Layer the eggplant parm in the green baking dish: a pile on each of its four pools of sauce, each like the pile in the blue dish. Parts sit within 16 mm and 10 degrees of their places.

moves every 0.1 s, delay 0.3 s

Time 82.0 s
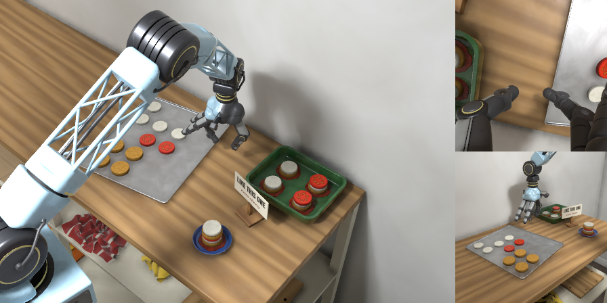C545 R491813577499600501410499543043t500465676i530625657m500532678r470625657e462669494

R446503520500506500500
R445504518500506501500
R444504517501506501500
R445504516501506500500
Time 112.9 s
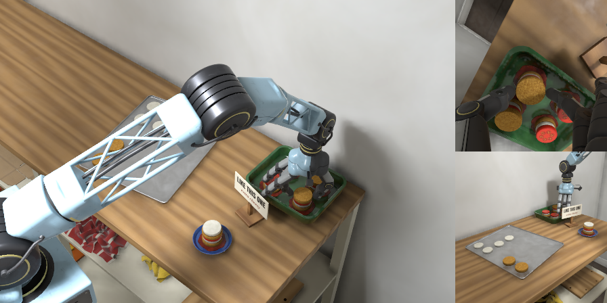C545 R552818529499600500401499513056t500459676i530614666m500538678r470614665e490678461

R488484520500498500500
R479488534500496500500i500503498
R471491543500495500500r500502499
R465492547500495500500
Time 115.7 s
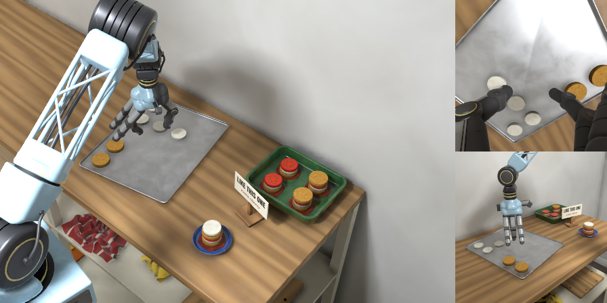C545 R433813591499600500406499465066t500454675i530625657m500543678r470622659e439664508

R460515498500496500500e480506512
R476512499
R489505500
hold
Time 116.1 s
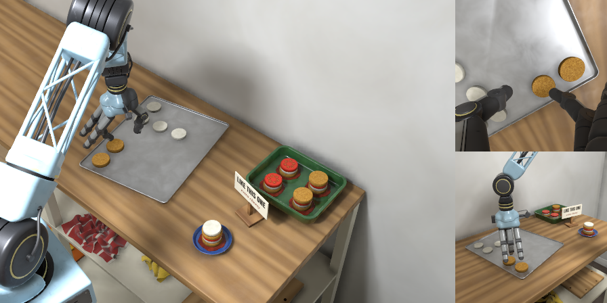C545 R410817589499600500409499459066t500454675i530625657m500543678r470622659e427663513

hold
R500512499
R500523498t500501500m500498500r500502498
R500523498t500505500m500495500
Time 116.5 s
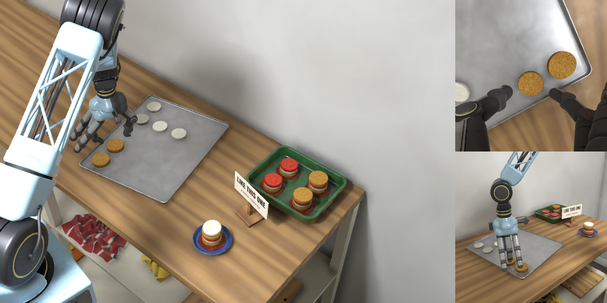C545 R403820589499600500410499457066t500454675i530625657m500543678r470622659e423664515

R500513499t500508500m500491500
R500504499t500511500m500489500r500503497
Rt500511500m500490500
Rt500501500i500499501m500497499r500502498
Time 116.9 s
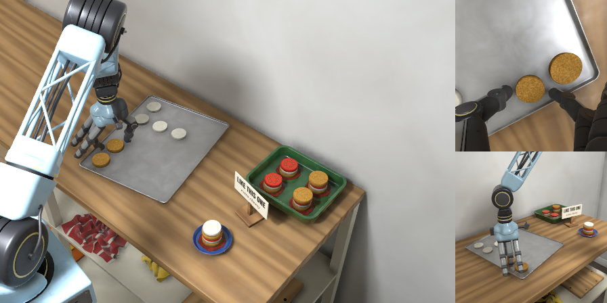C545 R403827589499600499410499457063t500455676i530625657m500542678r470622660e424669518

Ri500497503r500500499
R500500500t500499499i500495504r500499501
R501494500
R503485499t500503500i500497503m500495500r500501499
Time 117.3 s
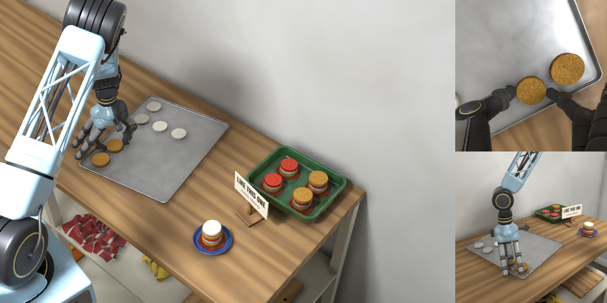C545 R403828588499600500410499457053t500461676i530624658m500537679r470620661e423669518

R513475497i500495504m500496500
R525469494500501500500
R540472492i500497502r500498502
R550479490500502500500i500498501r500497502
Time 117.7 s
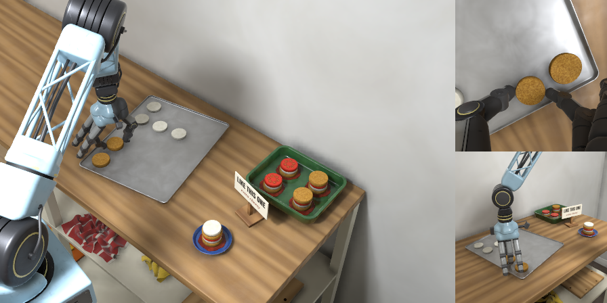C545 R404824588499600500410499457053t500460676i530619662m500536678r470618662e424667517

R555486488499502500500i500498501
R556489489499502500500
R557491489500502500500r500497502
R557493488500503500500
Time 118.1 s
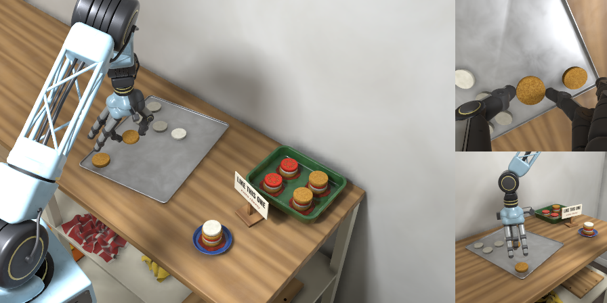C545 R421814585499600500409499459052t500461676i530614665m500536678r470616664e432660509

R557495488500503500500
R557496489500503500500
R558497489500503500500
R558497488500503500500
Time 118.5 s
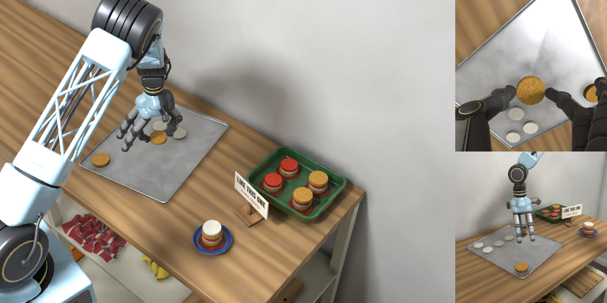C545 R444811581499600500408499462052t500461676i530613666m500535678r470613666e444659501

R557497488500503500500
R557498488500503499500
R557499488
R557499488500502499500
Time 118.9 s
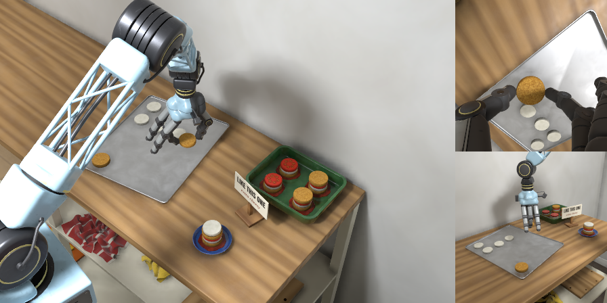C545 R467809576498600500406498465051t500461676i530613666m500535678r470613666e456661493

R558499488500503500500t500503499m500496499
R557500489500503500500
R557501488500503500500
R557501489
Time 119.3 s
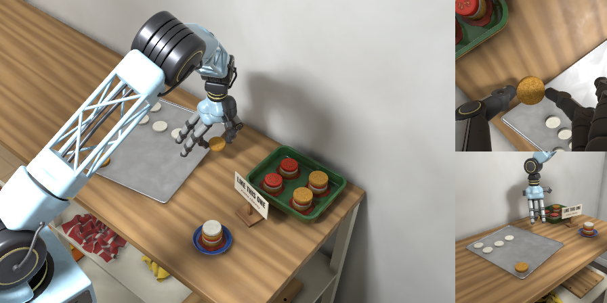C545 R490809572499600499405499469051t500461676i530613666m500535678r470613666e466665487

R557501488500502499500
R557502488500503499500
R557502488
R555503489501502499500
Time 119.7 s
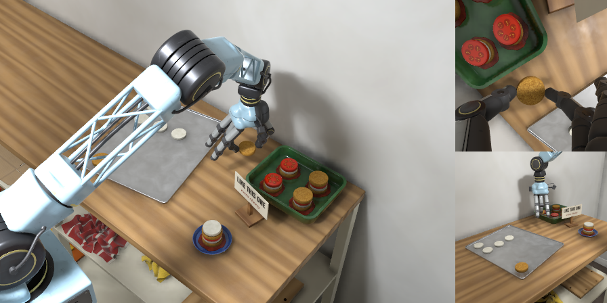C545 R514809568498600499404498472050t500462676i530613666m500535678r470613666e475673482

R548504491501502499500
R537504493
R521503496500501499500
hold
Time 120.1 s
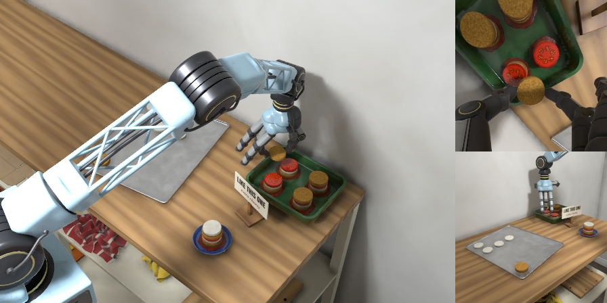C545 R537810563498600500403498475050t500462676i530613666m500535678r470613666e483683479

R500499500
hold
hold
hold
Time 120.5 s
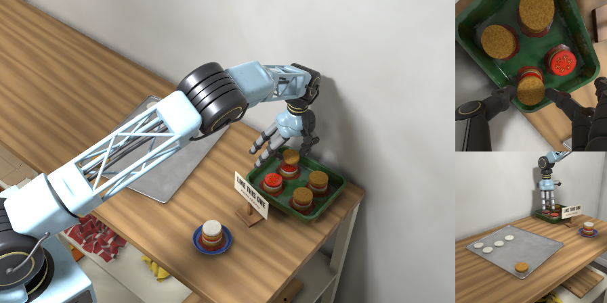C545 R544811562499600500403499476050t500462676i530613666m500535678r470613666e486689478

R500512501
R500523502t500502500
R500523501t500501500m500499500
R501511500t500499500m500501500
hold
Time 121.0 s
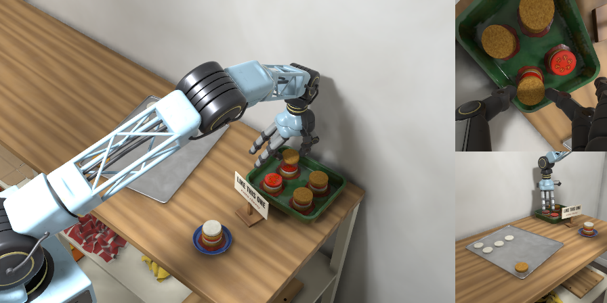C545 R544814562499600500403499476050t500462676i530613666m500535678r470613666e487692479

Rt500499500m500501500
Rt500498500m500501500
Rt500496500m500503500
Rt500493500i500504497m500507500r500504497
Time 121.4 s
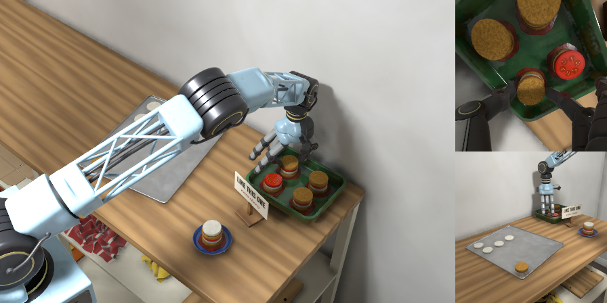C545 R545818562499600500403499476052t500461676i530613666m500536678r470613666e487693480

R500495500i500507494r500508494
R499488500t500497500i500509493r500509493
R492482501i500507494r500507494
R480482501500499500500i500505496r500505496
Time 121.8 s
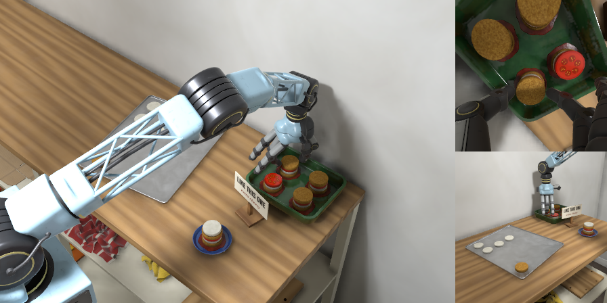C545 R545818562499600500403499476059t500457676i530614665m500539678r470613666e487693480

R465486503
R453489504i500502499
R445492504500499501500
R442495504500498501500
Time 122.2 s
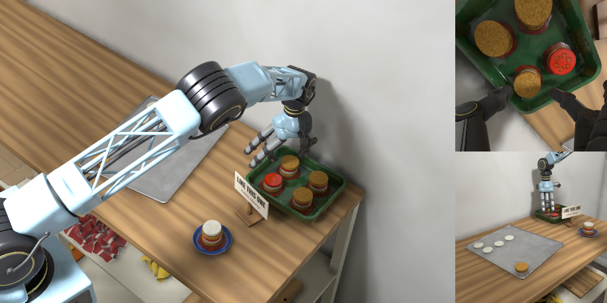C545 R541813563499600500403499476065t500455676i530623658m500543678r470623658e485687479

R443496505
R443497505499498501500
R443498505499498501500
R443499504500498501500
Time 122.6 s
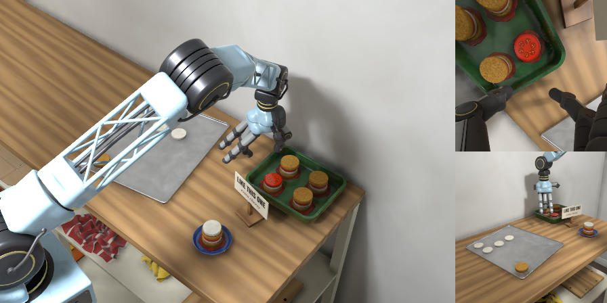C545 R520809564499600500403499474065t500455676i530625657m500543678r470625657e478674479

R443499504500498500500
R443499504500498500500
R443500505500498501500
R443501504500498501500
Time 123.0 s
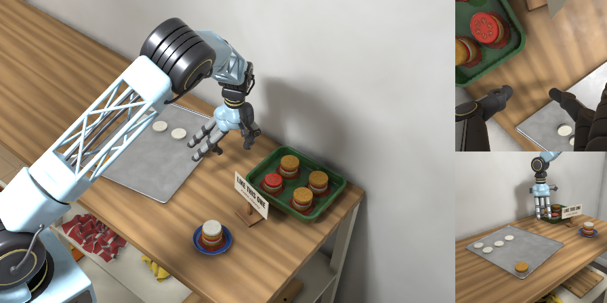C545 R497809566499600500404499472065t500455676i530625657m500543678r470625657e470665482

R443501504499498501500
R442501505499498501500e472488516
R443502505500498501500e472490516
R443503504500498500500e473491515
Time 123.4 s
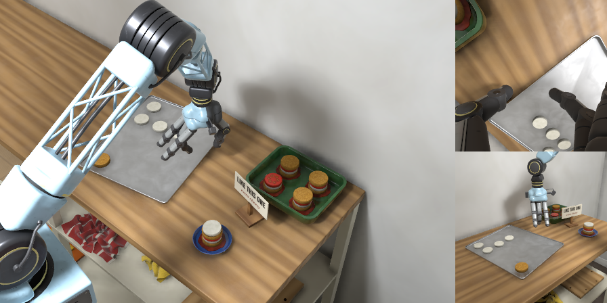C545 R471809567499600500405499469065t500455676i530625657m500543678r470624657e457656488

R444503504500498500500e474493515
R443504505500498501500e473495516
R443506504500498501500e472497516
R444506504500498500500
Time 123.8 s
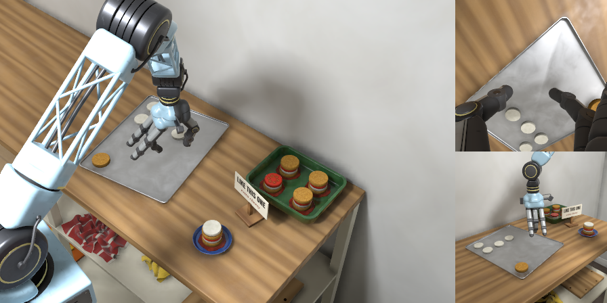C545 R451810568499600500406499467065t500455676i530625657m500543678r470624657e448653492

R444506504
R443508504500498500500
R444511504
R446513504500498501500
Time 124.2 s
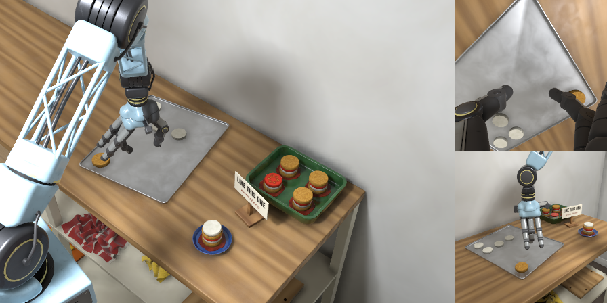C545 R428812570499600500407499465065t500455676i530625657m500543678r470624657e436651499

R453514504
R462515503
R477511501500499500500
R490505500
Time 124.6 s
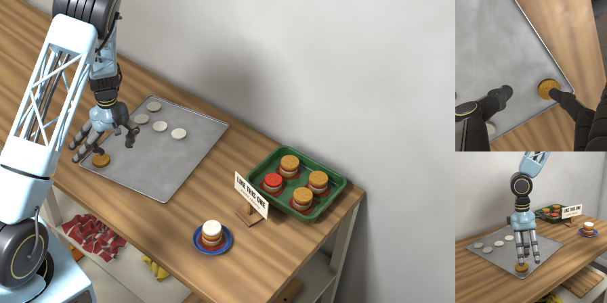C545 R405816571499600500407499462065t500455676i530625657m500543678r470624657e423653506

hold
hold
R501512500
R501522499t500502500m500498500
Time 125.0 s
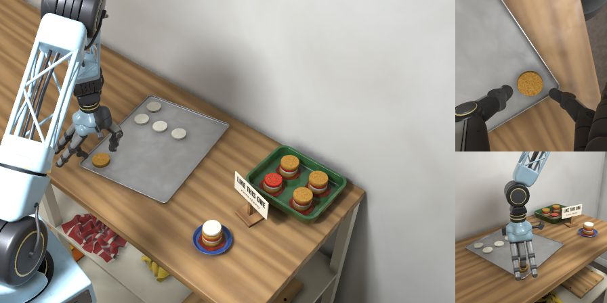C545 R394820572499600500408499461065t500455676i530625657m500543678r470624657e416655511

R501522499t500505500m500495500
R501512500t500508500m500491500
R500504500t500511500m500489500
Rt500504500m500498500
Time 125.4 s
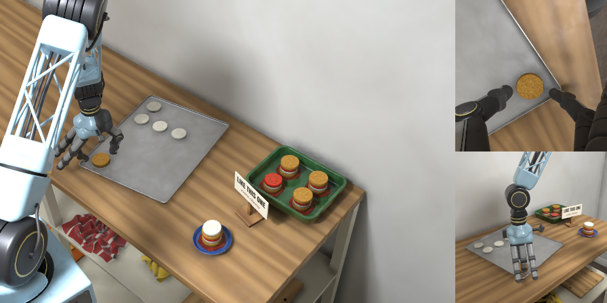C545 R394825572499600500408499461065t500455676i530625657m500543678r470624657e416658513

R500501500t500501500i500498502m500497499r500498501
Ri500496503r500496503
R500500499i500495504r500496504
R500494499r500493505
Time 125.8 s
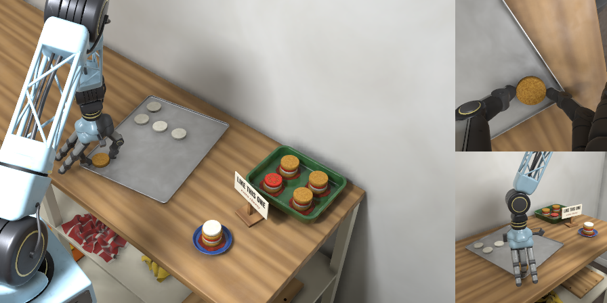C545 R394828572499600500408499461053t500461676i530625657m500537679r470624657e416660515

R502485499t500503499i500494505m500496499r500493505
R511475498500503500500
R523470495500506500500
R538473492500508501500t500502500r500499501
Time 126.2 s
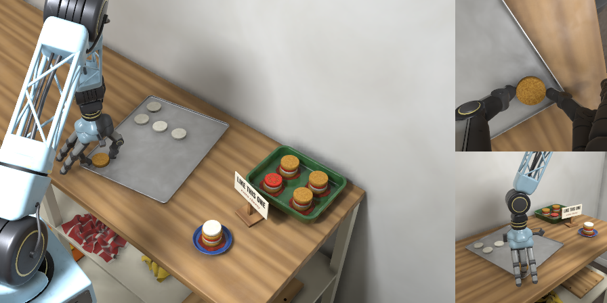C545 R394827572499600500408499461053t500460676i530620661m500537678r470619662e416660514

R548479490500509501500
R554485489499510500500
R555488489499510500500
R555491488500510500500
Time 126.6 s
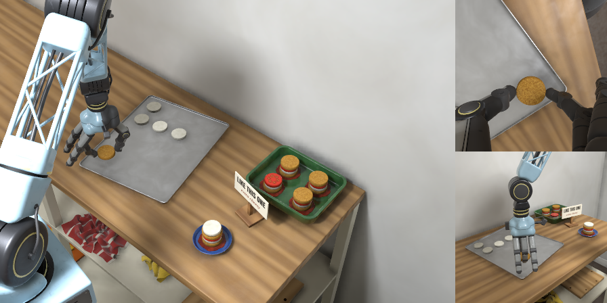C545 R403817570499600500405499468052t500461676i530615665m500536678r470614665e421652507

R556493489500511500500
R556495489500511500500
R555496489500511500500
R556497488500511499500
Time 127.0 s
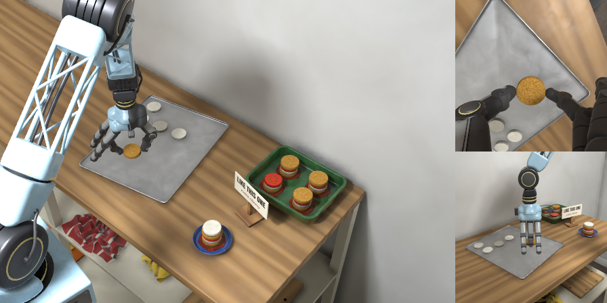C545 R425812566498600500402499481052t500461676i530615665m500536678r470614665e433649498

R556496488500511499500e520501486
R556497488500511500500e521503487
R556498488500510500500
R556499488500509500500
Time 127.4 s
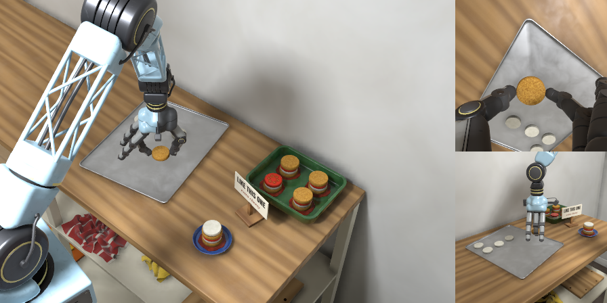C545 R448810562498600500400498497052t500461676i530615665m500536678r470614666e444649491

R555500488500508499500
R556500489500506499500
R556500489500504499500
R555500488500502500500
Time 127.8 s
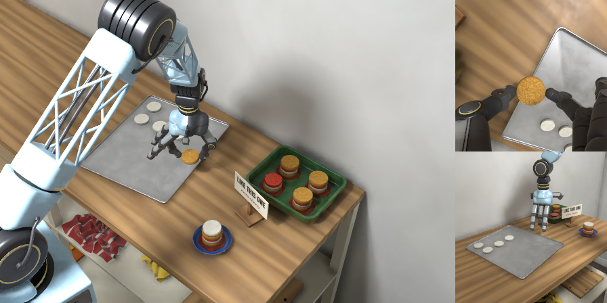C545 R470809557498600500401498511052t500461676i530615665m500536678r470614666e453651486

R555501488
R556501488
R555502488
R555502489
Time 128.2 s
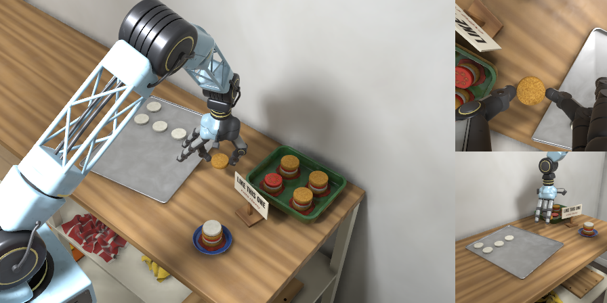C545 R493809553499600500402499518052t500461676i530615665m500536678r470614666e463655480

R554503489
R547504491
R536504493
R520502496
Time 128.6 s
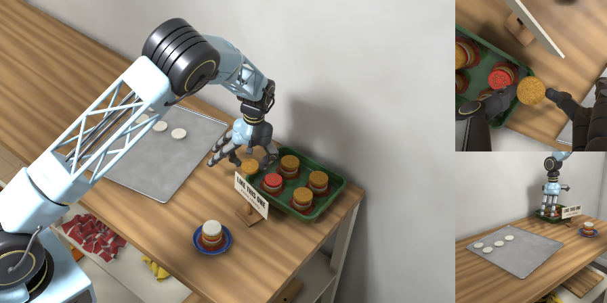C545 R516810549498600500402498518052t500461676i530615665m500536678r470614666e474663474

hold
hold
R499500500
R499502500
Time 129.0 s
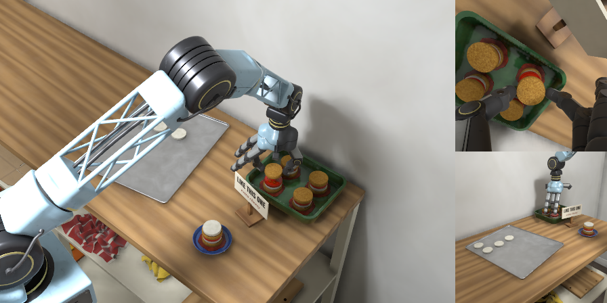C545 R531811546498600500402498518051t500461676i530615665m500536678r470614666e481670471

R499513500
R498523500m500498500
R499521500t500501500m500499500
R500510500t500499500m500501500
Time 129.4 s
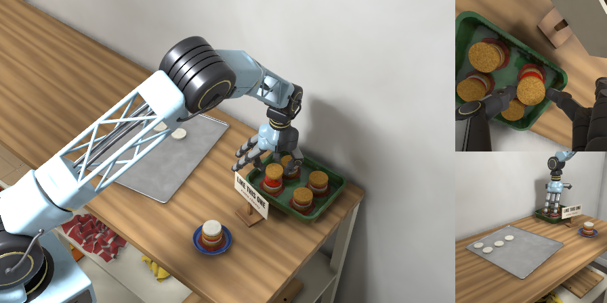C545 R531811546499600501402499518051t500461676i530615665m500536678r470614666e480669471

hold
R499500500t500498500m500501500
Rm500501500
Rt500496500m500503500
